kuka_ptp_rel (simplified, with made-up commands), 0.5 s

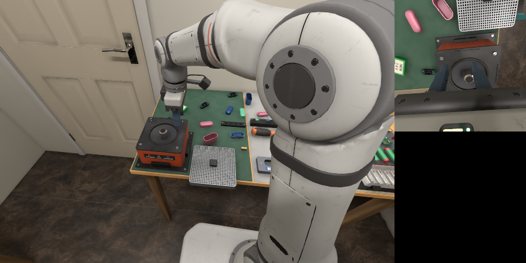R joints -38 11 103 0 66 -54, 429 284 163, 0 0 -100, -100 -3 0, 43. Torso joints 352. Base. Head 8 48. Camera 2 161 579, 66 9 -74, 14 -99 0

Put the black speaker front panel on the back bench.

PTP_REL {A1 -5.85, A2 2.59, A3 -4.13, A4 0.01, A5 1.49, A6 5.86}
